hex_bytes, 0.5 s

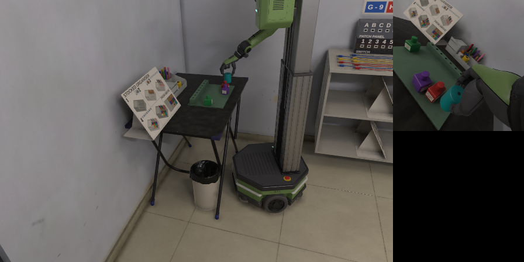R 172 820 2045, -10 99 0, -99 -10 -1, 43, tips 15 18 124, 24 75 125, 6 75 125, -10 40 58. Base. Camera 1628, -3 53 85, 100 6 0

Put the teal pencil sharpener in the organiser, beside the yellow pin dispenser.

7A68C48047FC7BC84BB4E8008008008008008008008008007F38237EE800800800
